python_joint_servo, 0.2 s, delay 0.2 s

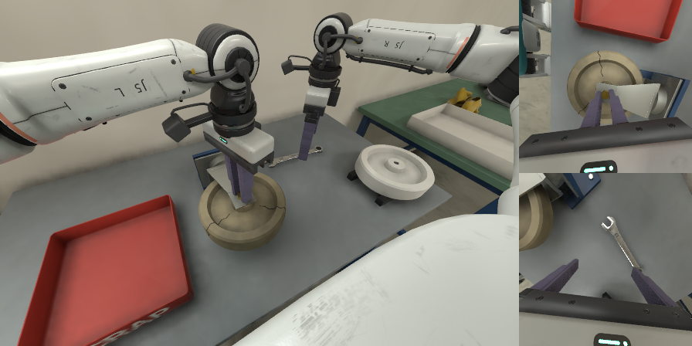R joints 117 62 -113 93 -78 91 -12, 470 -382 123, 1 0 -100, 65 -76 0, 128. L joints 102 -9 -88 77 -79 93 13, 384 -127 129, 0 0 -100, 96 29 0, 18. Torso joints 330. Base. Head -29 46. Camera 141 -39 451, 62 -33 -71, -48 -88 0
right.servo_j([2.051, 1.088, -1.972, 1.627, -1.355, 1.583, -0.205])
right.gripper.move(0.128)
left.servo_j([1.777, -0.162, -1.528, 1.337, -1.376, 1.625, 0.235])
left.gripper.move(0.018)
torso.move(0.330)
base.move(0.000, 0.000, 0.000)
head.move(-0.497, 0.795)

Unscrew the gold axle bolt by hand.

right.servo_j([2.218, 1.222, -1.992, 1.839, -1.315, 1.696, 0.476])
left.servo_j([1.822, -0.161, -1.577, 1.342, -1.322, 1.580, 1.189])
left.gripper.move(0.000)
